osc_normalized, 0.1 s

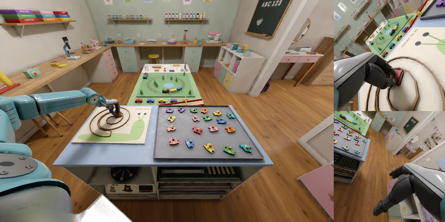R 311 -481 352, 0 0 -100, 100 0 0, 96, tips 15 -12 123, 21 106 124, 4 106 125. L 490 605 36, -1 -1 -100, -95 -31 1, 7, tips 15 -34 124, 24 -56 125, 7 -56 125. Base. Head 29 41. Camera 176 42 528, 66 37 -65, 49 -87 0

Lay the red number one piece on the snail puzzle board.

[0.000, 0.000, 0.000, 0.000, 0.000, 0.000, -1.00, 0.000, 0.000, 0.000, 0.000, 0.000, 0.000, 0.000, 0.000, 0.000, 0.001, -0.005, 0.012, 0.000, 0.000, 0.000, 0.74, 0.000, 0.012, 0.000, 0.000, 0.000, 0.000, 0.000, 0.000, 0.000, 0.000, 0.000, 0.000, 0.000, 0.000]
